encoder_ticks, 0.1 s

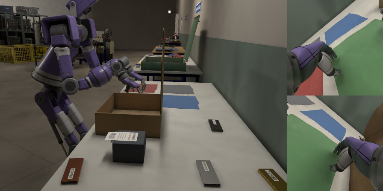R joints 29 16 -24 116 1 -82 28, 466 -118 843, 2 0 -100, 100 0 2, 46, tips 15 16 124, 21 77 125, 4 77 125, -12 78 122. L joints 31 18 -27 116 1 -82 31, 464 113 843, 2 0 -100, -100 0 -2, 46, tips 15 -16 124, 21 -77 126, 4 -78 125, -12 -78 122. Torso joints 466. Base. Camera 668 -1602 1251, -9 96 -25, 100 10 1
2383,2228,1776,3367,2055,1114,2367,46,15,16,124,21,77,125,4,77,125,-12,78,122,2396,2249,1744,3369,2059,1110,2406,46,15,-16,124,21,-77,126,4,-78,125,-12,-78,122,466,0,0,2048

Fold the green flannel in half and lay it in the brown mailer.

2380,2223,1775,3332,2052,1138,2370,46,15,16,124,21,78,125,4,77,125,-12,78,122,2389,2246,1742,3335,2056,1140,2406,46,14,-16,124,21,-77,126,4,-77,125,-12,-78,122,466,0,0,2048
